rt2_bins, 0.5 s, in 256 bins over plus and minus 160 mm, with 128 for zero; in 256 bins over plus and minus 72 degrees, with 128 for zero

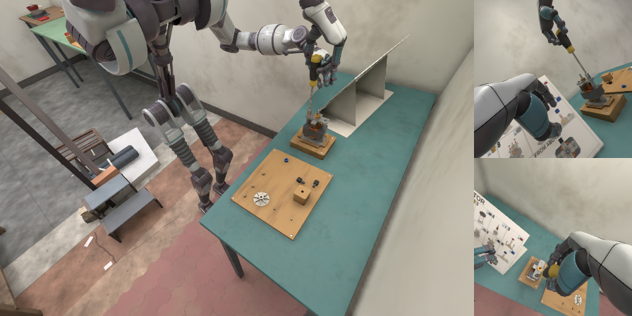R 534 188 1152, -26 2 -96, 96 -2 -26, 25, tips 21 35 153, 34 81 154, 9 81 154. L 497 395 958, 53 -31 -79, -67 41 -62, 40, tips 21 -28 153, 30 -88 154, 6 -89 154. Base. Camera 802 -479 1524, -48 45 -76, 78 62 -12

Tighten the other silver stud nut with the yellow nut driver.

0 128 128 128 127 128 48 234 128 129 128 128 128 128 128 128 128 128 128 128 128 128 128 169 128 128 128 128 128 128 128 128 128 128 128 128
